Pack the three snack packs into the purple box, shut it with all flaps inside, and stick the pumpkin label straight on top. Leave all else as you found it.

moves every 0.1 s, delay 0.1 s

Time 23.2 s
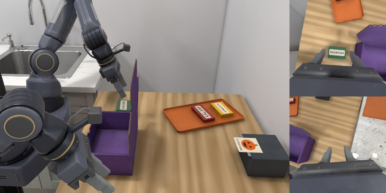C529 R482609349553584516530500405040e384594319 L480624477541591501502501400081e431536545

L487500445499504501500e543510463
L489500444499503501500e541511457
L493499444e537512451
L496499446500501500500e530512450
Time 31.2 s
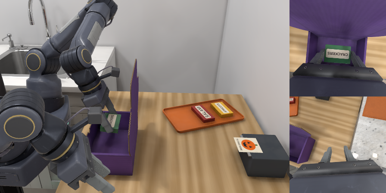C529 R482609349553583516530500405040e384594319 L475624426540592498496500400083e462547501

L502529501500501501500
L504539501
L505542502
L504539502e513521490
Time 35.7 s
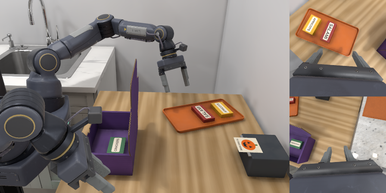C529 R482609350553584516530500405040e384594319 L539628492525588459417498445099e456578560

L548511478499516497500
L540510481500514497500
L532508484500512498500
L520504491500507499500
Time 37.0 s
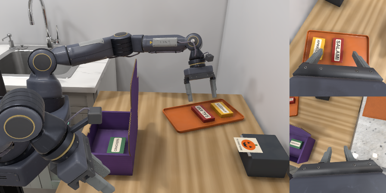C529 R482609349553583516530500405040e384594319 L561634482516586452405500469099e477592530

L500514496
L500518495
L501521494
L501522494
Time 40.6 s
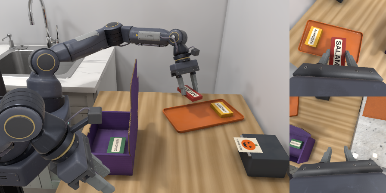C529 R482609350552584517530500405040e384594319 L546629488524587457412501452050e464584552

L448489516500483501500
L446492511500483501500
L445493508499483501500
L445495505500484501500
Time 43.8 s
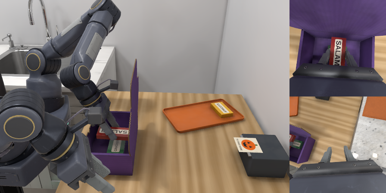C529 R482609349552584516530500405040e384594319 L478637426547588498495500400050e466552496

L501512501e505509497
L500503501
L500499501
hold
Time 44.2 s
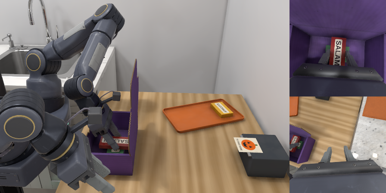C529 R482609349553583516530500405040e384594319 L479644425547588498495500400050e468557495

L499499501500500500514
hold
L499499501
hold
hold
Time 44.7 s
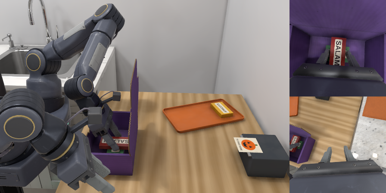C529 R482609349552584516530500405040e384594319 L479644425547588498495500400064e468557495

hold
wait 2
L498489501500500499540
L496477501500500499540
L494461503499500500540
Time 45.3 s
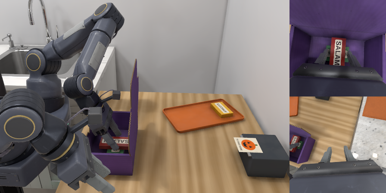C529 R482609349552584516530500405040e384594319 L479642426547588498495500400064e468556495

L493454507499500500540
L494460522500500500540e485479530
L495473538500500500528e485482541
L498487551e482485549
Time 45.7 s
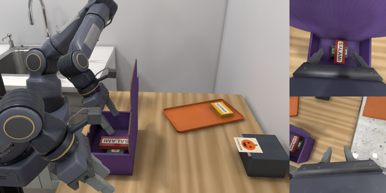C529 R482609349553583517530500405040e384594319 L476626431547588497495500400104e462547503

L499495555e478486551
L500500556e473488550
L502499556501499499500e468488549
L506499555501498498500e464489545
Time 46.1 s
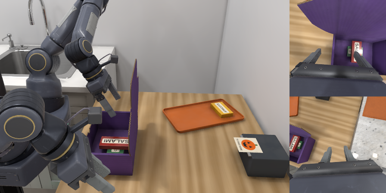C529 R482609349553583517530500405040e384594319 L476624453547588497495499400110e452541524

L510500555501498498500e459489541
L513499554500498497500e455488535
L516499553500497496500e454489527
L522499552501496496500
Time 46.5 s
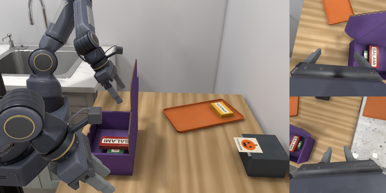C529 R482609349552583517530500405040e384594319 L481623475551586499498500400110e435536541

L527500548501496495500
L536499542501495494500
L542499533500495494500
L550499522500496495500e523519512
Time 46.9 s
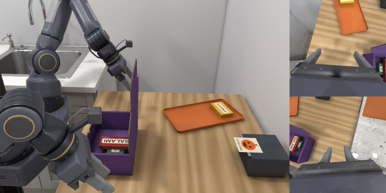C529 R482609349553583517530500405040e384594319 L493623494557582503504501400110e422534547

L552500512501496495500e534524510
L555500505501496495500e540526505
L555500501501496494500e540525499
L556500499500496494500e539525495
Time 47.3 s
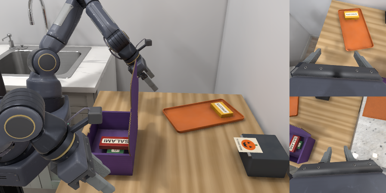C529 R482609349553584516530500405040e384594319 L515624499561579507509501400110e434542551

L555501498500496495500e538525492
L555502495500496495500e537526488
L554503492501496494500e537527483
L553505489501496494500
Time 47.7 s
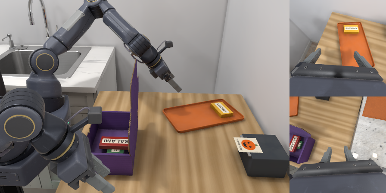C529 R482609349553584516530500405040e384594319 L538625498566574511515501401110e449552548

L551507486500496495500
L550509482500497495500
L551510480500497495500
L549510479500496494500
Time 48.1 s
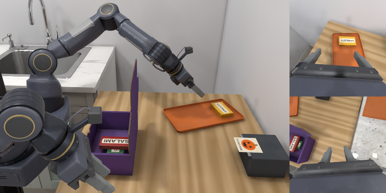C529 R482609349553584516530500405040e384594319 L560628493570570515520501402110e464564539

L546510480500496494500
L537508483501497495500
L527506487
L514502492500499498500
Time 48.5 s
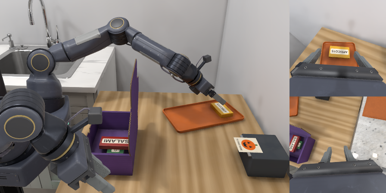C529 R482609349552584516530500405040e384594319 L578632486573565520525501403110e475575524

hold
hold
hold
L501507501
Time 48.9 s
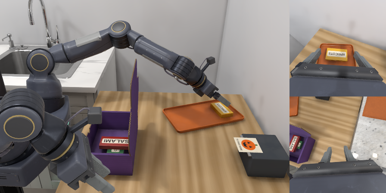C529 R482609349553583516530500405040e384594319 L580633484574564520526500403110e476578520

L504516502
L507527503
L508531504
L507528503500501500500
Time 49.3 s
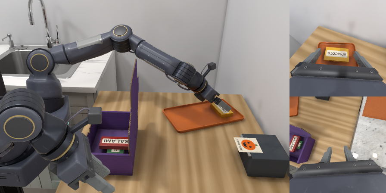C529 R482609349553584516530500405040e384594319 L582641485574564520526500403110e478582519

L505519503
L502508502
hold
hold
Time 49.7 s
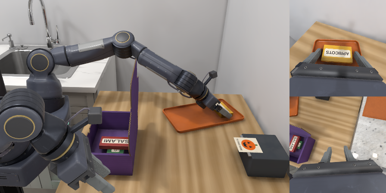C529 R482609349553583516530500405040e384594319 L584648486574564519525500403110e479588518

hold
hold
L499499501499500500497
hold
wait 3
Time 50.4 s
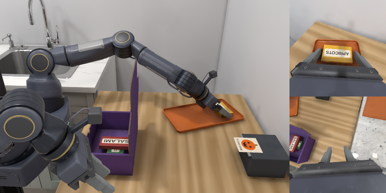C529 R482609349552584516530500405040e384594319 L584648486574564519525499403110e479587518

L499499501500500500497
hold
L499500501500500500497
hold
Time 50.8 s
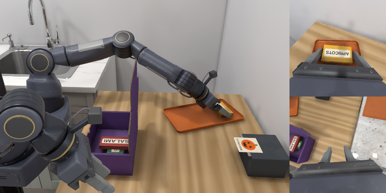C529 R482609349552584516530500405040e384594319 L585648486574564519525500403101e479588518

L499499501500500500497
hold
L499499501500500499497
hold
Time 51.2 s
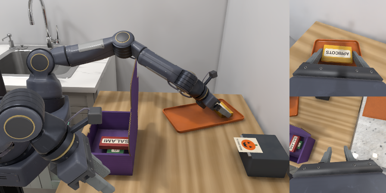C529 R482609349552584516530500405040e384594319 L585648486574565519525500403098e479588518

L499499501500500500497
L499499501
hold
hold
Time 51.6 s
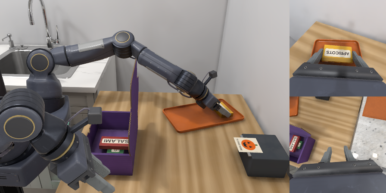C529 R482609349552584516530500405040e384594319 L585648486574564519525500403094e479587518

hold
L496489500
L491476500
L482463501
L471459505500501501500e487468523
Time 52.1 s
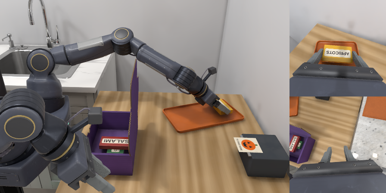C529 R482609349552584516530500405040e384594319 L582642485574564519525500403094e478584519

L461466511500502502500e481467533
L453475518499503503500
L448484521499504504500
L447487521500504505500
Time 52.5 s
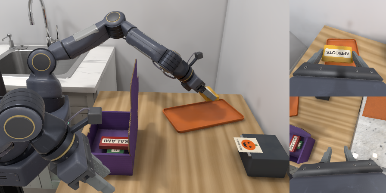C529 R482609349552584516530500405040e384594319 L563629491573567515521500402094e468567535

L445489519500504505500
L445490516499504504500
L444492514499503504500
L442493511499503504500e463475520
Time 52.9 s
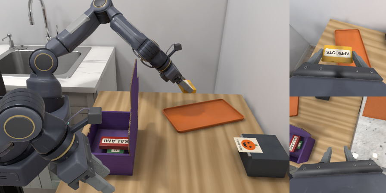C529 R482609349552584517530500405040e384594319 L544625497570570511516500401094e457557544

L442496507500504504500
L441498504500504505500
L441498501500504505500
L442499500499504504500
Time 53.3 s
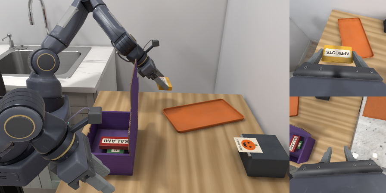C529 R482609349552584517530500405040e384594319 L520623499567574508511501401094e441546550

L440499497499504504500e460476498
L443499492499504505500
L446500480499504505500
L451500469499504505500
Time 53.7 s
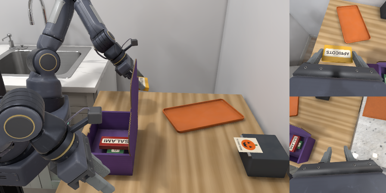C529 R482609350552584516530500405040e384594319 L497623496563578504505501400094e425536549

L461500458500505505500
L468500451500505505500
L476500447499504504500e547513483
L480500445499503503500e553515473
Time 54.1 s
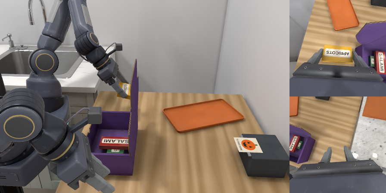C529 R482609349552584516530500405040e384594319 L482623478558582500499501400094e427533543

L485500444499502503500e552515463
L488500444500502502500e546513455
L492499444e539513450
L495499445499501500500e532513448
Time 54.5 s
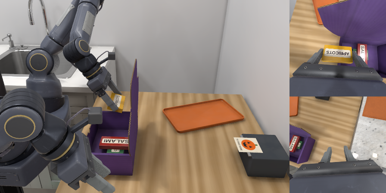C529 R482609349552584516530500405040e384594319 L477623455555584498496500400094e448539529

L498499443e526513446
L500499447e519513448
L499499455
L499499469
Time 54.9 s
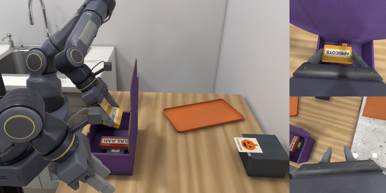C529 R482609349552584516530500405040e384594319 L476623432555584497495500400094e460545507

L499499484
hold
hold
L499499501
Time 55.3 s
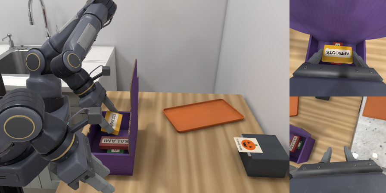C529 R482609349553584516530500405040e384594319 L476623426555584497495500400094e461546499

L499501501
L500510501
L501521501
L503531501
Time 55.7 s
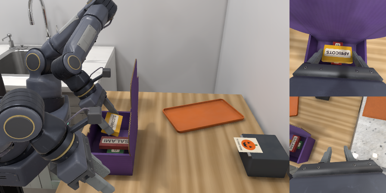C529 R482609349553583516530500405040e384594319 L477628426555584497495499400094e463548498

L504535500e514520489
L503529501
L502518501500500501500
L501507501
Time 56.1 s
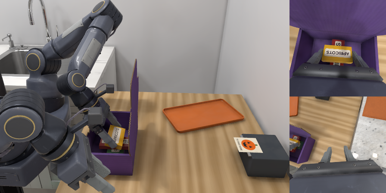C529 R482609349552584516530500405040e384594319 L478639426555584497495499400094e466554494

hold
hold
hold
L499501501500500500513
hold
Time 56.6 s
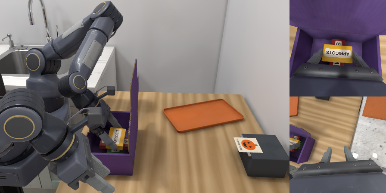C529 R482609349553583516530500405040e384594319 L479640426554584497495500400094e467555494

hold
L500500501
hold
hold
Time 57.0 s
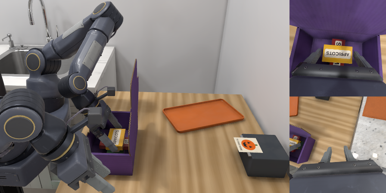C529 R482609349552584516530500405040e384594319 L479640426554584497495500400107e467555494

L498494501
L497487501
L494477501
L493467502
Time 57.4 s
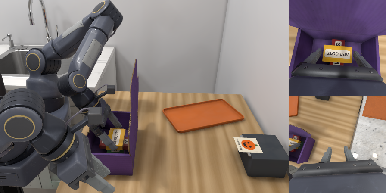C529 R482609349552584516530500405040e384594319 L478638426554584497495500400107e466554495

L492464501
L494471501
L496481501
L498492501
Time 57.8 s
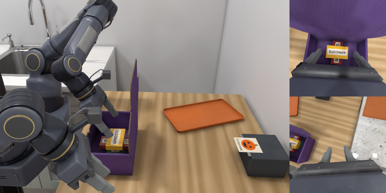C529 R482609349553583516530500405040e384594319 L476625426554584497495500400107e461547498

hold
hold
hold
B495494505
B485485513
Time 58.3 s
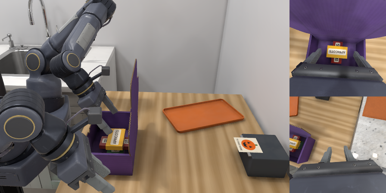C529 R482609349552584516530500405040e384594319 L476623426554584497495500400107e461546499

B475474522
B466464530
B461458535
B458454538
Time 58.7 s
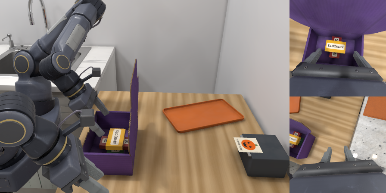C529 R478609347552584519535500406040e382594310 L468623422554584500501500400107e449546494

B459455537
B460457536
B466463532
B474472524
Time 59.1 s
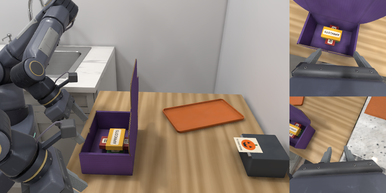C529 R472609339549583525545500411040e380594294 L453623414554584506512500401107e427546483

B484482515
hold
hold
hold
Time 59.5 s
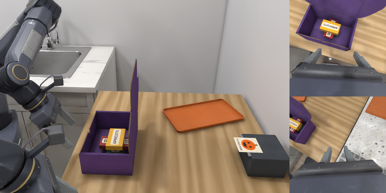C529 R469609336548583527549500413040e380594286 L447623410554584509516500401107e417546478

hold
hold
hold
hold
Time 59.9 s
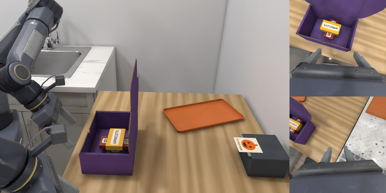C529 R469609337548584527549500413040e380594286 L447623410554584509516500401107e417546478

hold
R500497508499497501496 L502497506501504501497
R501494515497494501500 L506494511501508501500
R503492522496491502500 L511490518502513502500
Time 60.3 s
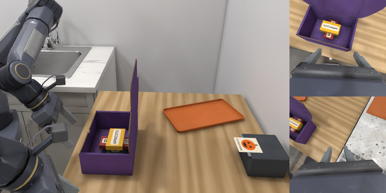C529 R470609338546584528551500414040e381594286 L448623411553584508513501401107e417546479

R503491525496489503500 L513487522503516503497
R503491526496489503500 L515486525504518504500
R503491526495489502500 L515486525503519504497
R503491526495489502500 L516485525503519504500
